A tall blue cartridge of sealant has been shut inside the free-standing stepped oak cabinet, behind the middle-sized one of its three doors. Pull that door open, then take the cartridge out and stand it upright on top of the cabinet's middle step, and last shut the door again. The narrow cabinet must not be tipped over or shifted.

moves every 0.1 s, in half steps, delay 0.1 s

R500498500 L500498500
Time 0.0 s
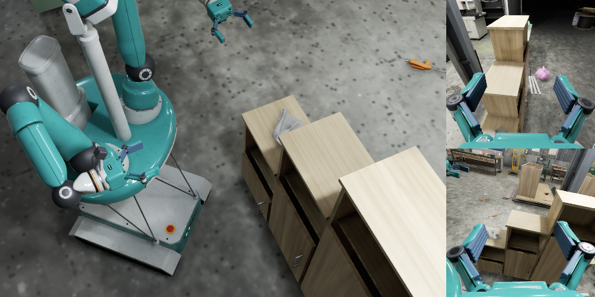C560 R444790411587507549550480415096e358767442 L504802529552512415414506449096e413766555

R500500500 L500500500
R500508500e500510500 L500508500e500510500
R500518500e500522500 L500518500e500522500
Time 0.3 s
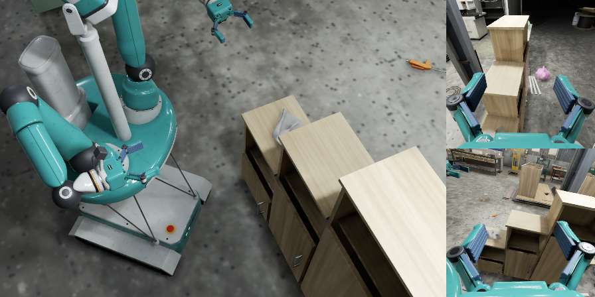C560 R444790411587507549550480416096e358767442 L504802529551512415414506449096e413766555

R500526500e500532500 L500526500e500530500
R500534500e500536500 L500534500e500536500
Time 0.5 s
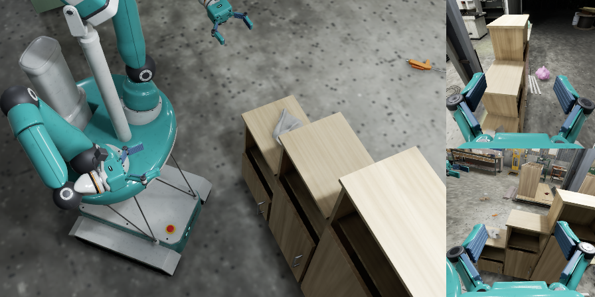C560 R444792411587507549550480415096e358770442 L505804529552512415414506449096e413769555

R500544500e501540498 L500544500e502540501
R500550500e504540498 L500550500e504542501
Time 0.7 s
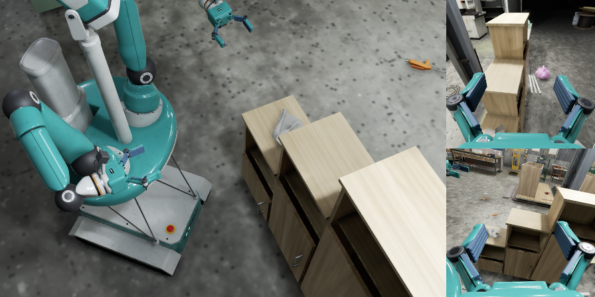C560 R444796411587507549550480416096e358773442 L505808529551512415414506449096e413772555

R500544500e503540500 L500544500e503540500
R499538502e500540500 L500538500e500540500
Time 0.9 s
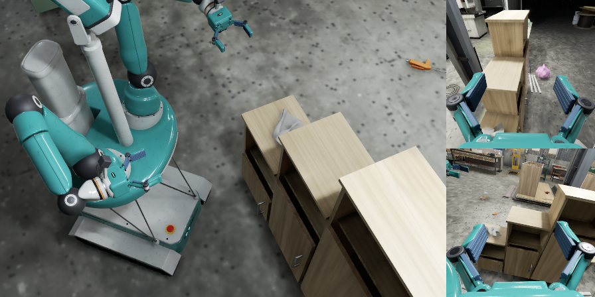C560 R444802411587507549550480415096e358778442 L505814529552512415414506449096e413777555

R499536502e500540500 L497536500e498540499
R500538500e500540500 L497538500e500540500
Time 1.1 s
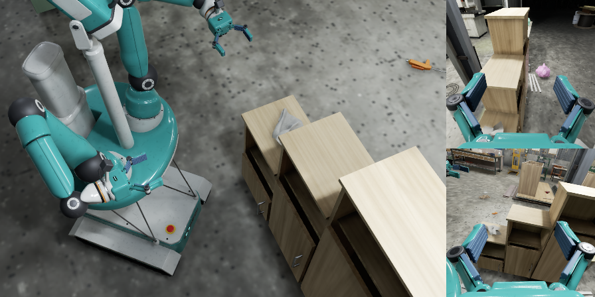C560 R444807411587507549550480415096e358782442 L505819529551512415414506449096e413781555

R500536500e500540500 L500536500e500540500
R500538500e500540500 L500538500e502540501
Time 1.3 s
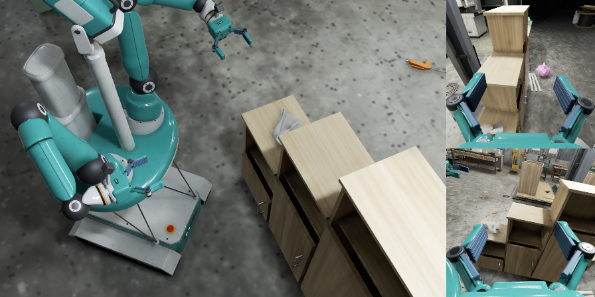C560 R444811411587507549550480416096e358787442 L504823529551512415414506449096e413786555

R500536500e500540500 L500536500e500540500
R498538499e500540500 L500538500e500540500
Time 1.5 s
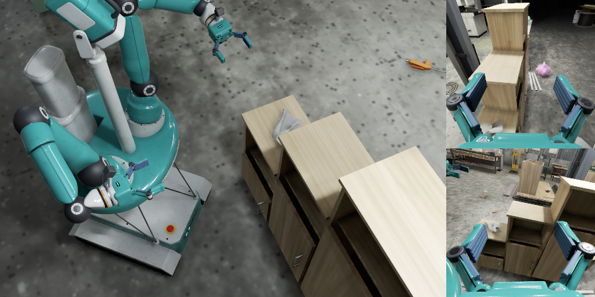C560 R444815411587507549550480416096e358791442 L504827529551512415414506449096e413790555

R498536499e500540500 L500536500e500540500
R500538500e500540500 L500538500e500540500
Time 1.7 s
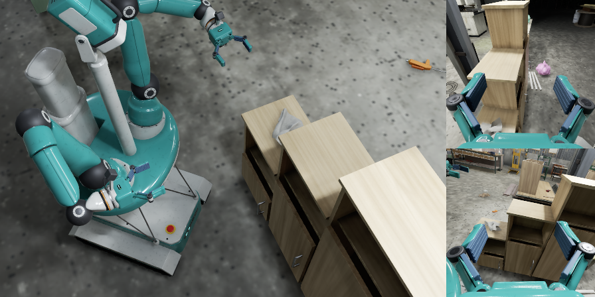C560 R444820411587507549550480415096e358796442 L504832529551512415414506449096e413795555

R500536500e500540500 L500536500e500540500
R500538500e500540500 L500538500e500540500
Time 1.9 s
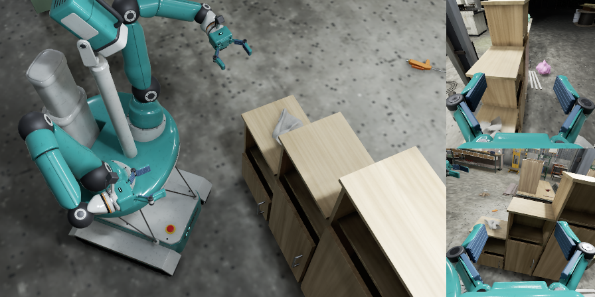C560 R444824411587507549550480415096e358800442 L504836529551512415414506449096e413799555

R500538500e500540500 L500538500e500540500
R500538500e500540500 L500538500e500540500
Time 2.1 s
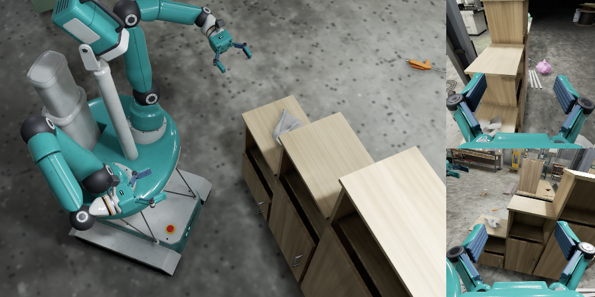C560 R444829411587507549550480416096e358805442 L504841529551512415414506449096e413804555

R500536500e500540500 L500536500e500540500
R499538502e500540500 L500538500e500540500
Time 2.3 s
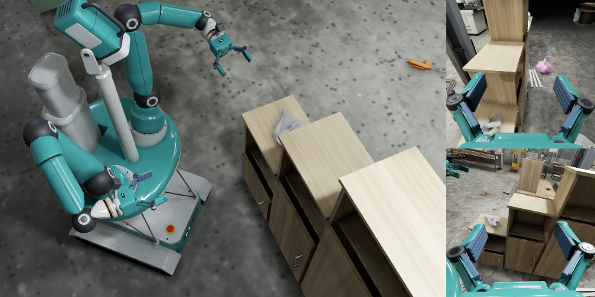C560 R444833411587507549550480415096e358809442 L504845529551512415414506449096e413808555

R499538502e500540500 L500538500e500540500
R500538500e500540500 L500538500e500540500
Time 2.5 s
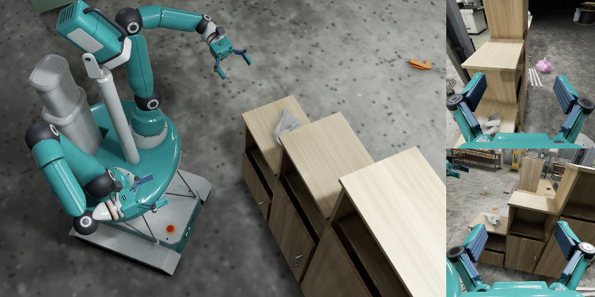C560 R444838411587507549550480416096e358814442 L505850529551512415414506449096e413813555

R500538500e500540500 L500538500e500540500
R500536500e500540500 L500536500e498540499
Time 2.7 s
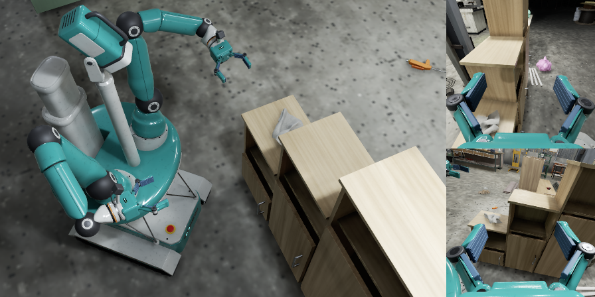C560 R444842411587507549550480415096e358818442 L505854529551512415414506449096e413817555

R500528500e499540502 L499528502e496540499
R500518500e496534502 L499518502e494534498
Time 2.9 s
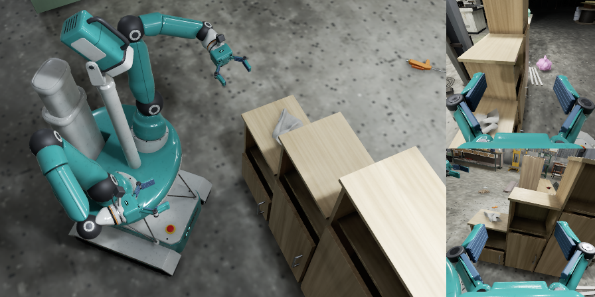C560 R444847411587507549550480415096e358823442 L505859529552512415414506449096e413822555

R500508500e499518502 L498508499e497518500
R500502500
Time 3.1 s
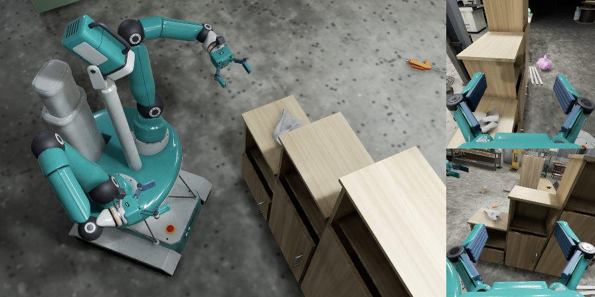C560 R444849411587507549550480416096e358827442 L504861529551512415414506449096e413826555

L500500500
hold
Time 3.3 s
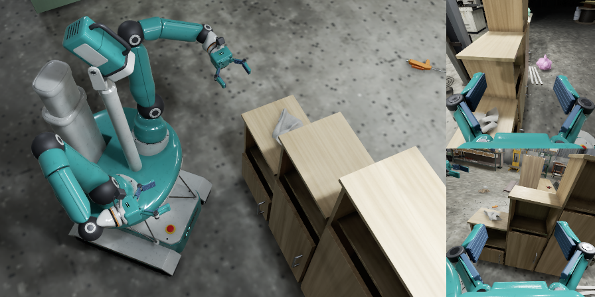C560 R444849411587507549550480416096e358827442 L504861529551512415414506449096e412826555

hold
hold
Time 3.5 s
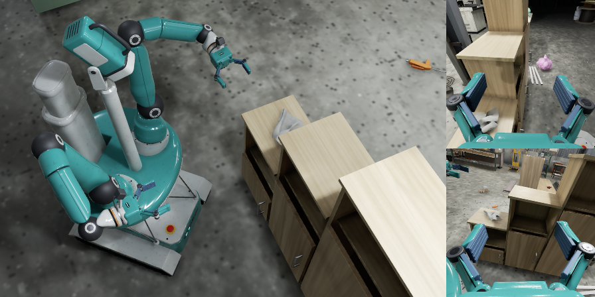C560 R444849411587507549550480416096e358827442 L504861529551512415414506449096e413826555

R500502500 L500500500
R500508500e500510500 L500508500e500510500
R500516500e500520500 L500518500e500520500
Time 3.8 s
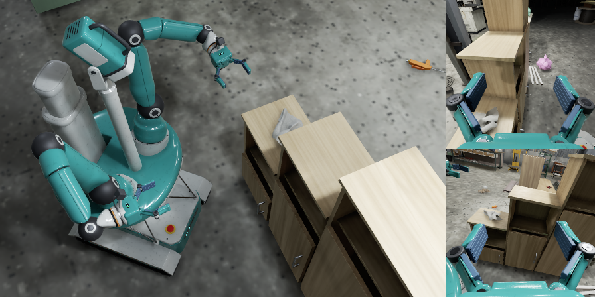C560 R444849411587507549550480416096e358827442 L504861529551512415414506449096e413826555

R500526500e499530502 L500526500e500530500
R499534502e500536500 L500534500e500536500
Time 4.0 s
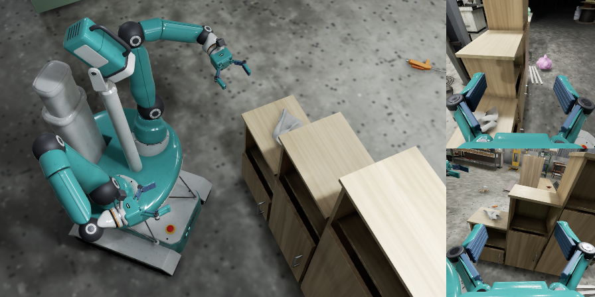C560 R444852411587507549550480415096e358829442 L504864529551512415414506449096e413828555

R500542500e500540500 L500542500e502540501
R500550500e504540498 L500550500e504540501
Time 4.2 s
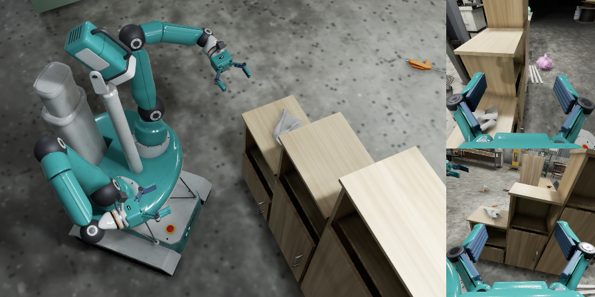C560 R444856411587507549550480416096e358833442 L504868529551512415414506449096e413832555

R500546500e501540498 L500546500e504540501
R500540500e500540500 L500540500e502540501
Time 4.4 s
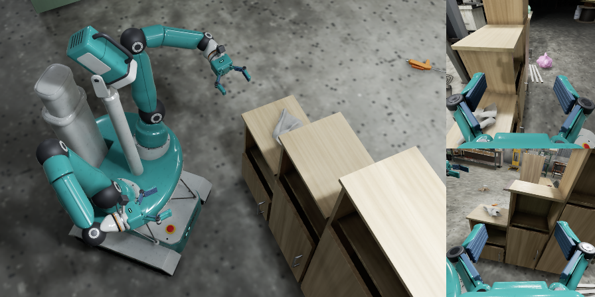C560 R444861411587507549550480415096e358838442 L504873529551512415414506449096e413837555

R500538500e500540500 L499538502e500540500
R500536500e500540500 L500536500e500540500
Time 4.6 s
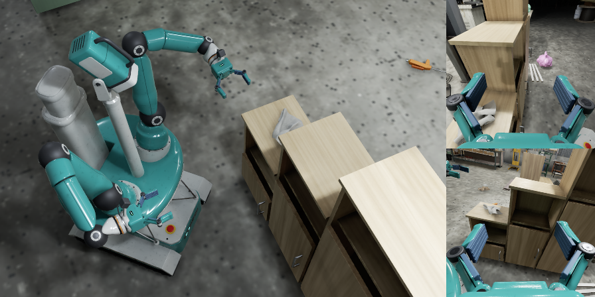C560 R444866411587507549550480415096e358842442 L504878529551512415414506449096e413841555

R500538500e500540500 L500536500e500540500
R499536502e500540500 L500536500e498540499
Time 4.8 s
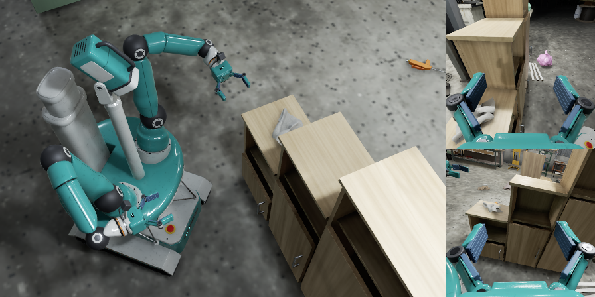C560 R444871411587507549550480415096e358846442 L504883529551512415414506449096e413845555

R500538500e500540500 L500538500e500540500
R500536500e500540500 L500538500e500540500
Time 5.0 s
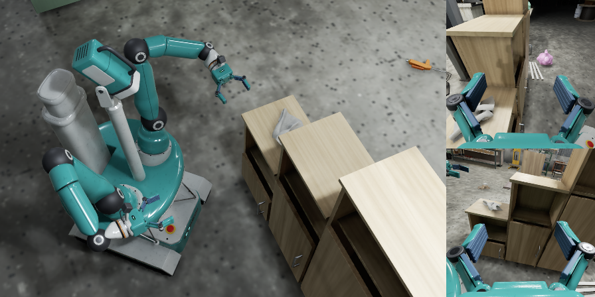C560 R444875411587507549550480415096e358851442 L504887529551512415414506449096e413850555

R500538500e500540500 L500540500e500540500
R500538500e500540500 L500538500e500540500
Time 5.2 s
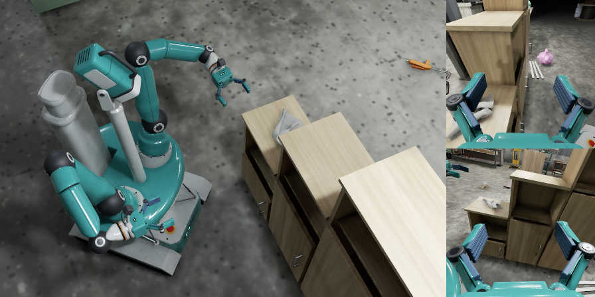C560 R444879411587507549550480415096e358855442 L505891529551512415414506449096e413854555

R500538500e500540500 L500538500e500540500
R500540500e500540500 L500538500e500540500
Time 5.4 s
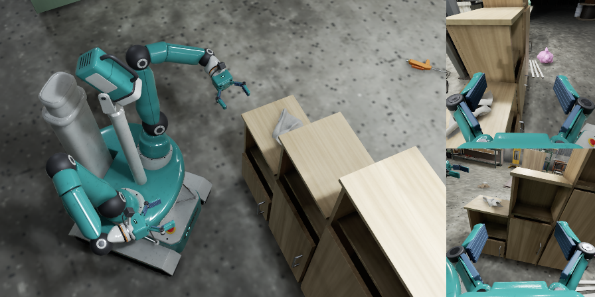C560 R444884411587507549550480416096e358860442 L505896529551512415414506449096e413859555

R500536500e500540500 L500536500e498540499
R498536499e500540500 L500536500e498540499
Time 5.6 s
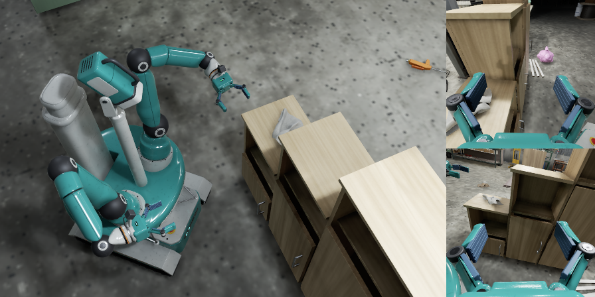C560 R444888411587507549550480416096e358864442 L505901529551512415414506449096e413863555

R498538499e500540500 L498538499e500540500
R500540500e500540500 L500540500e500540500
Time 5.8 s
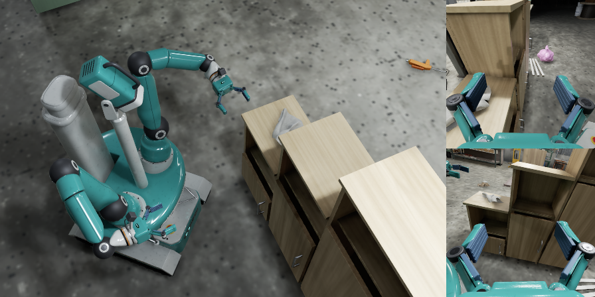C560 R444893411587507549550480415096e358869442 L505905529552512415414506449096e413868555

R500538500e500540500 L500538500e500540500
R500538500e500540500 L499538502e500540500
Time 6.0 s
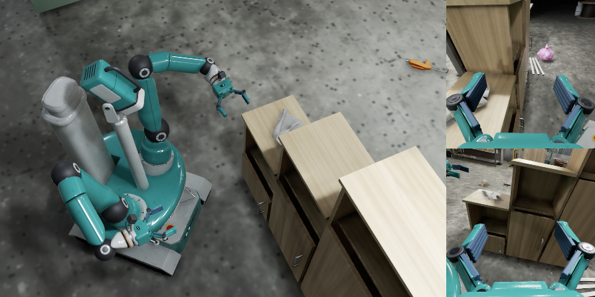C560 R444897411587507549550480415096e358873442 L504909529551512415414506449096e413872555

R500538500e500540500 L499536502e500540500
R500536500e499540502 L500534500e498540499
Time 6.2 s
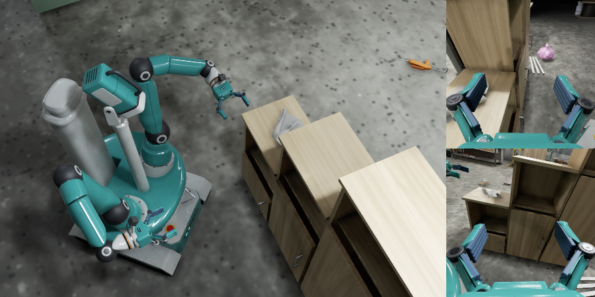C560 R444902411587507549550480415096e358878442 L504914529551512415414506449096e413877555

R499528502e498542503 L500528500e496540499
R499518502e496534502 L500520500e496534499
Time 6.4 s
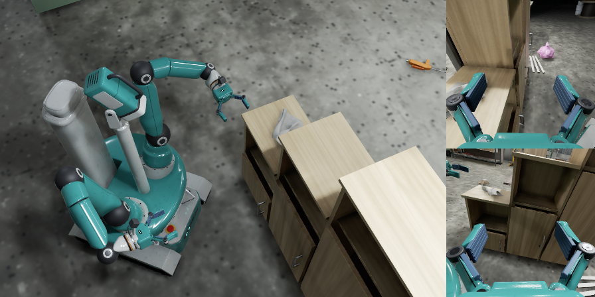C560 R444906411587507549550480415096e358882442 L504918529551512415414506449096e413881555

R500510500e499518502 L500510500e498518499
hold
